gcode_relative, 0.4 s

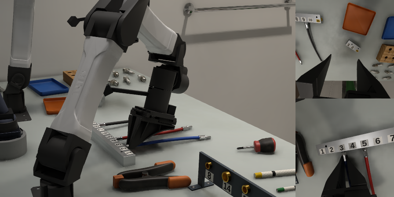R 280 -96 821, -30 -15 -94, -10 99 -13, 10. L 311 242 955, 0 2 -100, 4 100 2, 75. Camera -97 -1124 1278, 36 88 -30, 93 -37 2

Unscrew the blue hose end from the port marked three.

T1 G91 G1 X1.0 Y-4.0 Z-1.5 A41.3 B5.3 C2.1 S0.1
T2 G91 G1 X0.0 Y-0.1 Z0.0
